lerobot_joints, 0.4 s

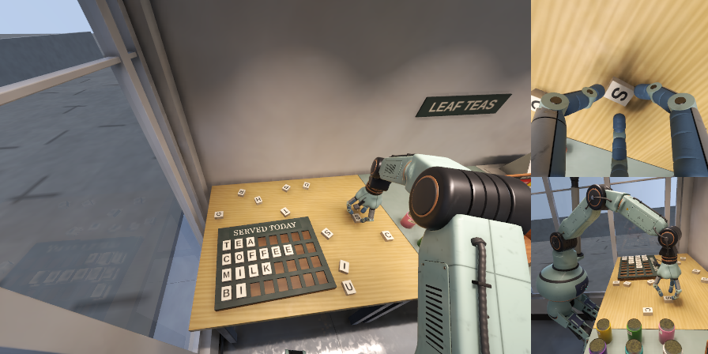R joints 12 41 73 3 55 -27, 574 -129 41, 1 0 -100, 97 23 1, 43, tips 0 -30 147, 26 15 147, -26 15 147. Torso joints 173. Base. Camera 62 220 671, 74 9 -66, 12 -99 0
{"j1.pos": 12.3, "j2.pos": 41.4, "j3.pos": 72.8, "j4.pos": 3.0, "j5.pos": 54.7, "j6.pos": -27.0, "grip.pos": 30, "thumb_x.pos": 0.0, "thumb_y.pos": -29.6, "thumb_z.pos": 146.9, "index_x.pos": 25.7, "index_y.pos": 14.6, "index_z.pos": 146.8, "middle_x.pos": -25.7, "middle_y.pos": 14.5, "middle_z.pos": 146.5, "t1.pos": 173.4, "forward.pos": 0.0, "left.pos": 0.0, "turn_left.pos": 0.0}

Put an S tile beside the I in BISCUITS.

{"j1.pos": 12.2, "j2.pos": 43.2, "j3.pos": 73.0, "j4.pos": 3.1, "j5.pos": 52.6, "j6.pos": -27.0, "grip.pos": 30, "thumb_x.pos": 0.0, "thumb_y.pos": -29.2, "thumb_z.pos": 146.5, "index_x.pos": 25.8, "index_y.pos": 14.8, "index_z.pos": 146.8, "middle_x.pos": -25.4, "middle_y.pos": 14.7, "middle_z.pos": 146.5, "t1.pos": 173.4, "forward.pos": -0.2, "left.pos": 0.0, "turn_left.pos": 0.0}
